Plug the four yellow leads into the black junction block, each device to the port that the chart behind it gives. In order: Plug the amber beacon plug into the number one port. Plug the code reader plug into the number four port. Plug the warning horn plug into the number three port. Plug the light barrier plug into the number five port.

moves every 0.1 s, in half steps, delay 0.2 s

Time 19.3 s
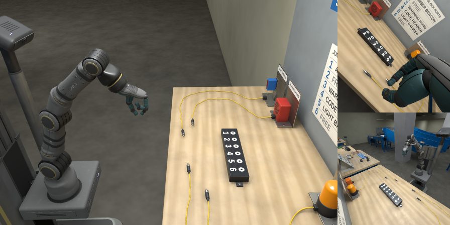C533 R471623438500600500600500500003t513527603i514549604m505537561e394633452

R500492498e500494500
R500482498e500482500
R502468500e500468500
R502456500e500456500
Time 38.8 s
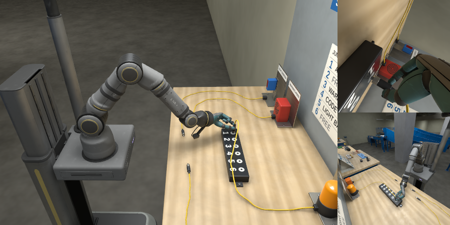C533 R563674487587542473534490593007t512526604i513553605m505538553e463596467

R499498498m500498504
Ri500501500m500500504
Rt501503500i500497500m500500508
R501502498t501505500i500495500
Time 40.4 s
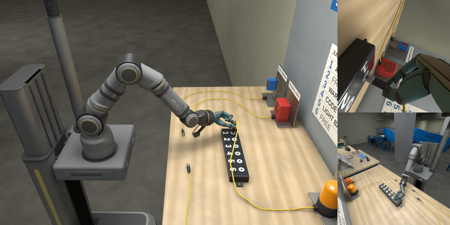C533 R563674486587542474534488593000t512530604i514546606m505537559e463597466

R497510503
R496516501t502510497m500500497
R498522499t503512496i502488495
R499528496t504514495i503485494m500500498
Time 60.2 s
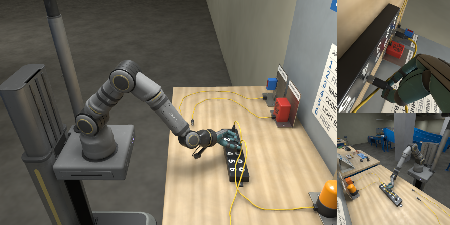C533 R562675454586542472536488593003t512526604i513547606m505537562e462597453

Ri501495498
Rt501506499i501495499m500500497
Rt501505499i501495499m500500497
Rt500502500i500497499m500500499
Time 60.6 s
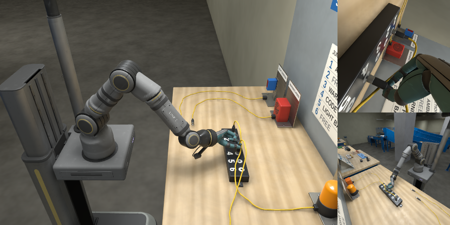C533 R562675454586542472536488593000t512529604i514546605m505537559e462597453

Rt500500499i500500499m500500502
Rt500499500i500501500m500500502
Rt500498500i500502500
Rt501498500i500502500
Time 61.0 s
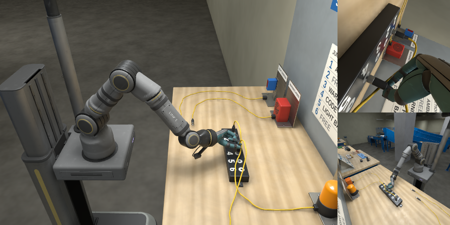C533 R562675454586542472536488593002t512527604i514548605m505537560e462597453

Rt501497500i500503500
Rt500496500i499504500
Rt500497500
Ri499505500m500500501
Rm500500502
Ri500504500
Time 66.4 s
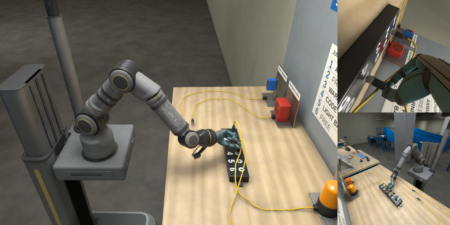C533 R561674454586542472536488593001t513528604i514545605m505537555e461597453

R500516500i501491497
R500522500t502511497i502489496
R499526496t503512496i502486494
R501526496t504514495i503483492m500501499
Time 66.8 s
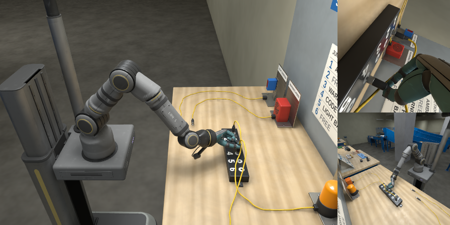C533 R561675454587541472535488593000t511529604i514546605m505537554e462598453

Rt505515494i504481491
Rt504517493i504479490
R501510498t504518492i504478489
R502502501
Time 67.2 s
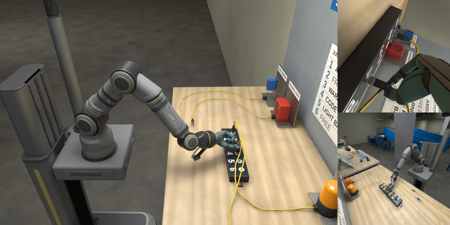C533 R561676454587541473535487593000t510531603i514546606m505538553e463598453

R502500501
hold
hold
hold
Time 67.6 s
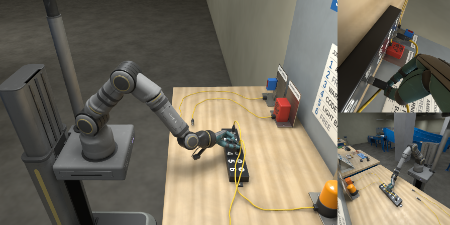C533 R561676454587542472536487593000t511531603i514545605m505538553e462598453

R500500500t502513495i502485493
R500498500t502509497i502488495
R500498500t501507498i500491496
R500500500t499506498i497493497
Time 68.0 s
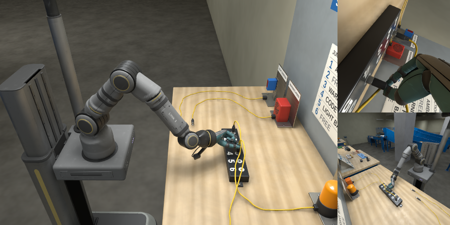C533 R561675454587541472536487593000t514530604i518545605m505538553e462597453

Rt499504499i498495498
Rt500503499i499497499m500499501
Rt500502499m500499502
Rm500499503
Rt499503499
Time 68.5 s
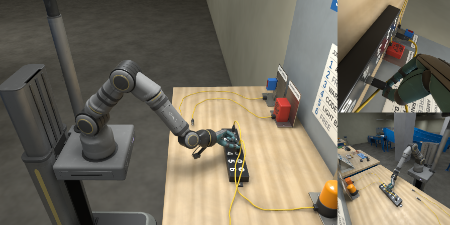C533 R561675454586542472536488593000t513529604i514546605m505537554e462597453

Rt499503500m500500502
Ri500498500m500500502
Rt500501500i500499500m500500501
R498498501t500500499i500500499m500500499
Rt500499499i500501499
R496498501t500498500i500502500
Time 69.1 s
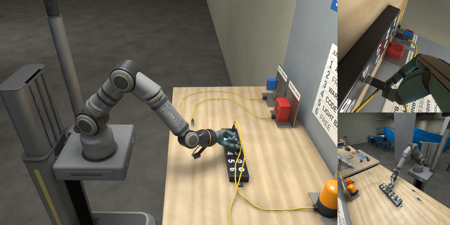C533 R561675454586542472536488593001t512528604i514546606m505537557e462597453

R481496505t500498500i500503500
R456492512t500497500i499503500
R437486519503506503500t500496500i499508500m500500502
R426482524508518508500t500497500
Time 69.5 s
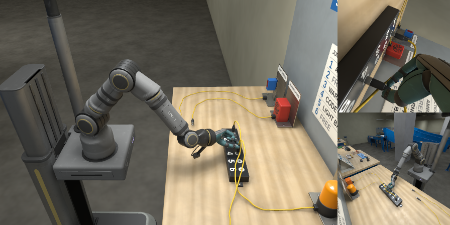C533 R559674455586542472536488593004t512526604i514548605m505537556e460595454

R428480532514528513500
R431482537517536516500m500500502
R435482544519538518500
R438484554519540518500m500500502
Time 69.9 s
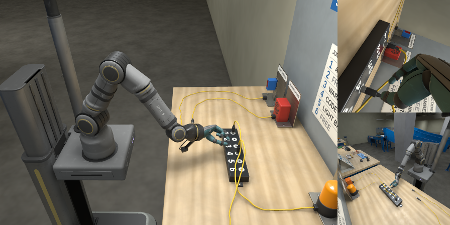C533 R547672459581548466546485588010t512523604i513555605m505537558e449588460

R441484565519540518500m500500502
R446486576519542518500
R450490586520542520500m500500502
R455494597522540519500
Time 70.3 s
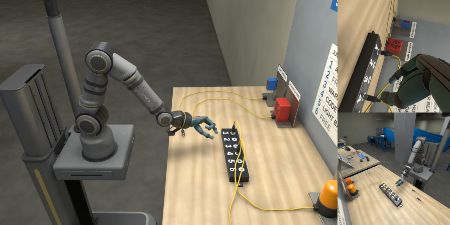C533 R536669469566559454567482572011t512523604i513555605m506537560e437583467

R460496606522540519500
R464500613522540519500m500500501
R467504618520542520500
R472512621520542522500
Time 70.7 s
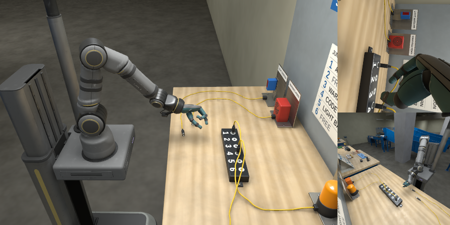C533 R528668485548571449583482552011t512523604i513555605m506537561e434583471

R476516620520542522500
R481522615520542522500
R484524605520542520500
R490530594520540520500
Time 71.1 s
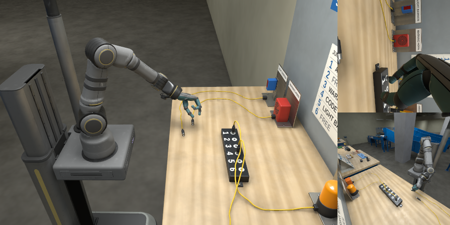C533 R522670509524583449596488526011t512523604i513555605m506537562e443586478

R495534576519538518500
R498538554516532514500
R500534531511522510500
R500520515505512505500
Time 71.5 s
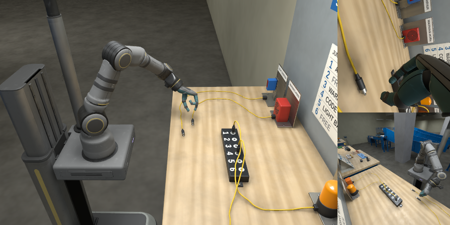C533 R520676524503589455600497502011t512523604i513555605m506537562e454594486

hold
R501500498
R501500498502500499500
hold
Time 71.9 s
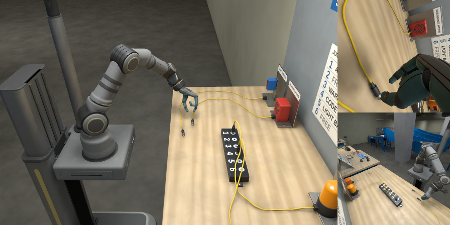C533 R520679526499590457600500497011t512523604i513555605m506537562e457596487

hold
R509520485500502500500
R514540474501504502500
R514556467501506502500
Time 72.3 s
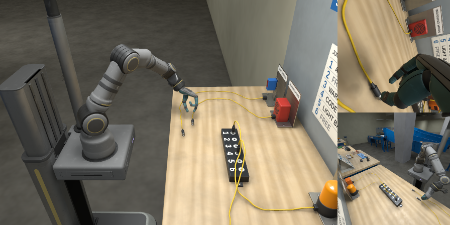C533 R520679526499591458600499497011t512523604i513555605m506537562e457596487

R509554471
R504546476500504500500
R501534481
R499520488
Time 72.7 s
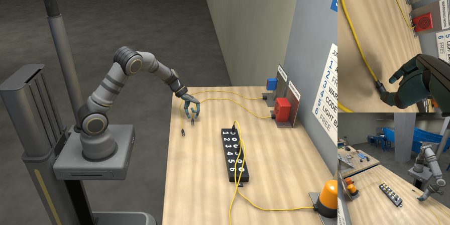C533 R522688521497591458600500494011t512523604i513555605m506537562e460599488

hold
hold
Rt501501500i501498500m500500499
Rm500500498
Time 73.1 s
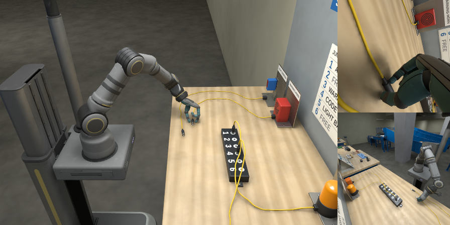C533 R522691520498591458600499493010t512523604i513555605m506537561e461599488

Rt501503500i501497500
Rt501507499i501493498m500500497
Rt501509498i501490497
R499504496t501508498m500500497
R501498498t501507498m500500497
R501480498
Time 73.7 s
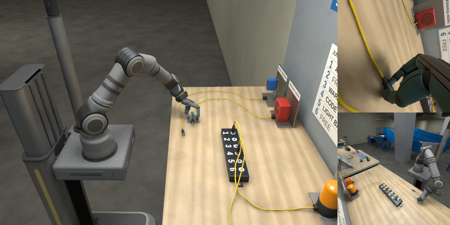C533 R522691519497591458600500493003t512528603i513550604m506537558e461599488

R501460498502500499500m500500497
R499444496510508491500t501503500i500497500
R498442492518516481500t501500501i500500501
R499444490522524475500t501500500
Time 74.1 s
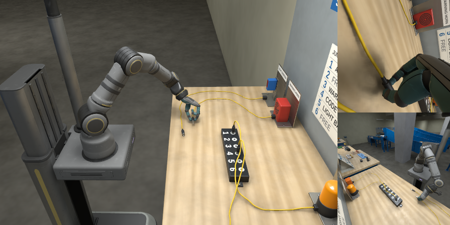C533 R522685519498592461600498491003t512528603i513550604m506537554e458597486

R499448488524526473500t500502500i500497500m500500501
R500452485526526472500t500503499
R501456481526526472500
R502460477526526472500t500504499i501496499m500500501
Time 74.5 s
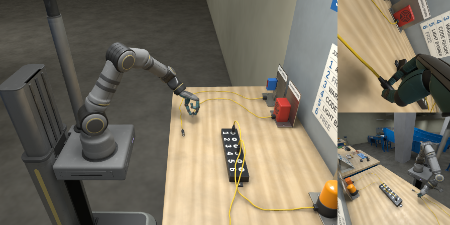C533 R522677518507596472596486477004t513527604i513550605m506537555e452592483

R503464472526526472500
R504468468525526471500
R505472464525526471500
R506474461525526471500
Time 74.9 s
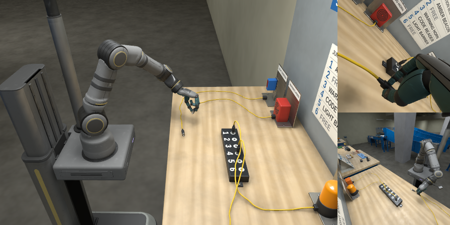C533 R523670514522597486587474457003t512528604i514550605m506537556e446588480

R509476456526526472500
R510480452526526472500
R511484447526526472500
R514486443526526472500
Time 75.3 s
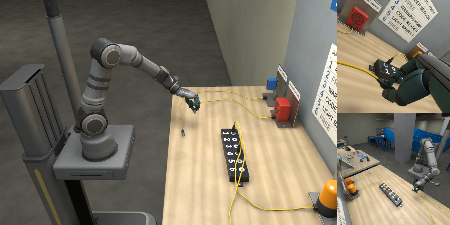C533 R525666508535593495576469443003t512528604i514550605m506537556e441586478

R517488440526528472500
R519490437526528472500
R522494434525528471500
R523496432525526471500
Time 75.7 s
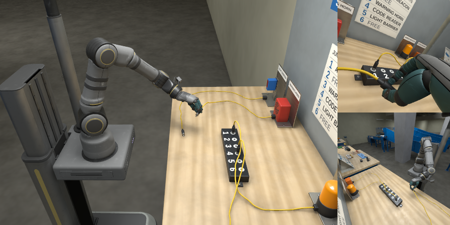C533 R528664498550587503560468427003t512528604i514550605m506537556e439585476

R527500431527526470500
R531502430528526472500
R533504429526526472500
R537506430526526472500
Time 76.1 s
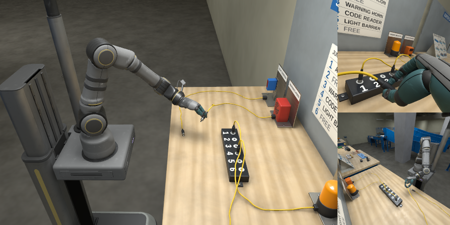C533 R533663487565576506542471414003t512528604i514550605m506537556e440585474

R540510432525526471500
R543514437525526471500
R546516438525526471500
R552518445525526471500
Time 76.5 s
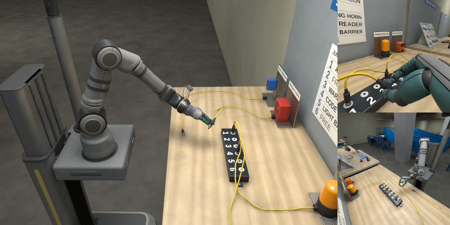C533 R540664475578563506524480405003t512528604i514550605m506537556e446587474

R555520448527526470500
R559524457528526472500
R561526465524526475500t502503500
R557526474518518481500
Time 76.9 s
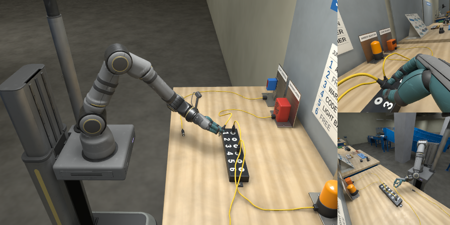C533 R549667466588548502506493400003t512528604i514550605m506537556e456592474

R550524485
R533514491
R515506496500500500500
Rt501505499i500495499
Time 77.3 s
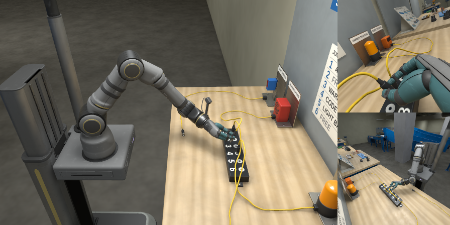C533 R558671463592540498498500400003t512528604i514550605m506537556e464598474

hold
hold
R495502497502500485500
R491502496507502471500
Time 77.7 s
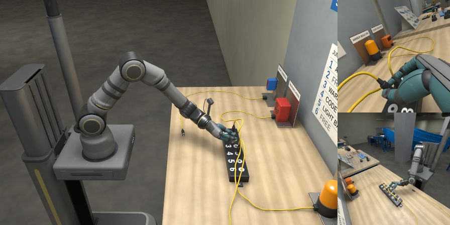C533 R559671463591540498498500400003t512528604i513550605m506537556e464598474

R489506497508502461500
R487506497509502456500
R487506497509502454500
R487506497510502458500
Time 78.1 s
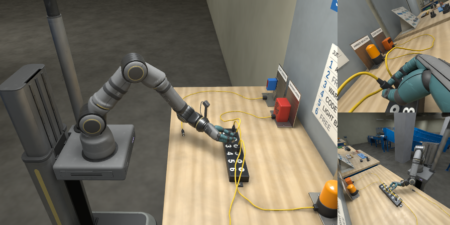C533 R557672463598522498497504400003t512528604i513550605m506537556e467601476

R491504498506500469500
R496502499504500484500
hold
hold
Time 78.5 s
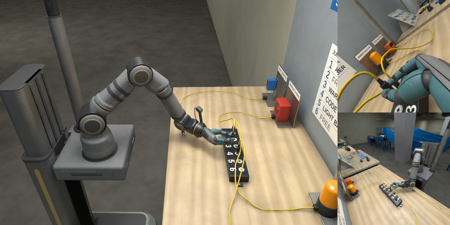C533 R555672462600502498498509400003t512528604i513550605m506537556e470605477

hold
R520512507496500499500
R537522513491500498500
R535530514
R520526507
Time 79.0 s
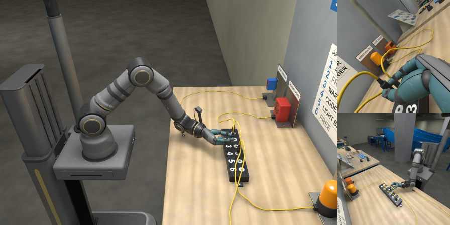C533 R557673463600502498498508400003t512528604i513550605m506537556e472608478

R506524500
R501520498
R499516498
hold
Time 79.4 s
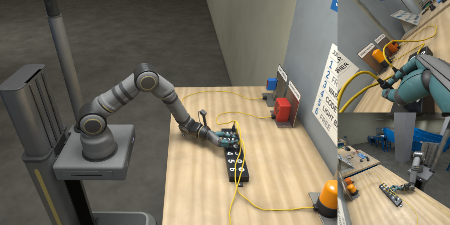C533 R561677465600501498498505400003t512528604i513550605m506537556e475612479

hold
Ri501494498
Rt500507498i501493497
Rt501510497i502490496m500500499
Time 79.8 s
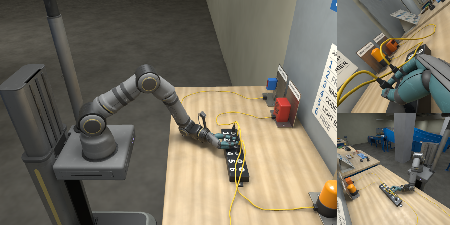C533 R561679465600501498498505400003t513528604i513550605m506537556e476613479

R500504500t501516494i503485493
R501508502t502523490i504478490m500501498
R501512502t502523490
R502512501i503479490
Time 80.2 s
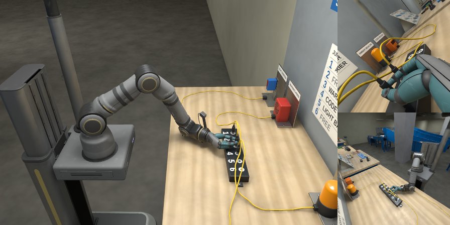C533 R561679465600501498498505400002t513528604i514548605m506537555e476613479

Rm500500499
R502508499
hold
hold
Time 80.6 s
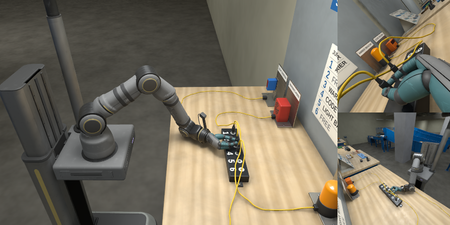C533 R561680465600501498498505400001t514529604i514548605m506538553e477614480

R500502500t500511496i501488495
R500496500t499500500i500499500
R502494499497500513500t500499500i500501500
R502490501496500524500t500499500i500502500
